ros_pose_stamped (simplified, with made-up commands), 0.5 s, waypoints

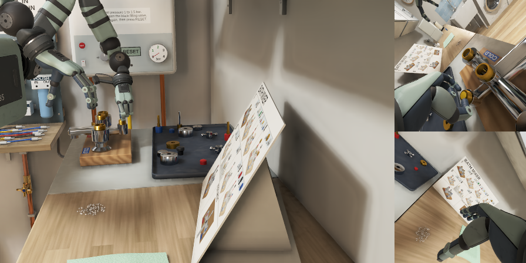R 402 -210 248, 0 0 -100, 100 0 0, 81, tips 13 -10 103, 18 89 104, 3 90 105, -11 90 102. L 366 246 98, 0 0 -100, -40 92 0, 11, tips 14 -22 90, 14 -56 91, 5 -37 60, -8 -34 54. Base. Camera 804 -1101 433, -14 96 -26, 99 14 -2
right_pose: {position: {x: 0.4023, y: -0.2097, z: 0.2483}, orientation: {x: -0.707, y: -0.707, z: 0.001, w: 0.000}}
right_gripper: {position: 0.0806}
right_thumb: {thumb_x: 0.0125, thumb_y: -0.0103, thumb_z: 0.1033}
right_index: {index_x: 0.0178, index_y: 0.0890, index_z: 0.1043}
right_middle: {middle_x: 0.0033, middle_y: 0.0896, middle_z: 0.1053}
right_ring: {ring_x: -0.0105, ring_y: 0.0899, ring_z: 0.1022}
left_pose: {position: {x: 0.3657, y: 0.2456, z: 0.0976}, orientation: {x: -0.205, y: 0.979, z: 0.002, w: 0.001}}
left_gripper: {position: 0.0115}
left_thumb: {thumb_x: 0.0140, thumb_y: -0.0222, thumb_z: 0.0903}
left_index: {index_x: 0.0145, index_y: -0.0560, index_z: 0.0913}
left_middle: {middle_x: 0.0055, middle_y: -0.0366, middle_z: 0.0598}
left_ring: {ring_x: -0.0083, ring_y: -0.0338, ring_z: 0.0536}
base: {forward: 0.0000, left: 0.0000, turn_left: 0.000}

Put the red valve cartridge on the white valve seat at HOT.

right_pose: {position: {x: 0.4025, y: -0.2096, z: 0.2482}, orientation: {x: -0.707, y: -0.707, z: 0.000, w: 0.000}}
left_pose: {position: {x: 0.3656, y: 0.2460, z: 0.1116}, orientation: {x: -0.205, y: 0.979, z: 0.002, w: 0.001}}
left_thumb: {thumb_x: 0.0140, thumb_y: -0.0226, thumb_z: 0.0904}
left_index: {index_x: 0.0141, index_y: -0.0557, index_z: 0.0912}
left_middle: {middle_x: 0.0055, middle_y: -0.0366, middle_z: 0.0615}
left_ring: {ring_x: -0.0083, ring_y: -0.0336, ring_z: 0.0551}
base: {forward: -0.0001, left: -0.0001, turn_left: 0.000}
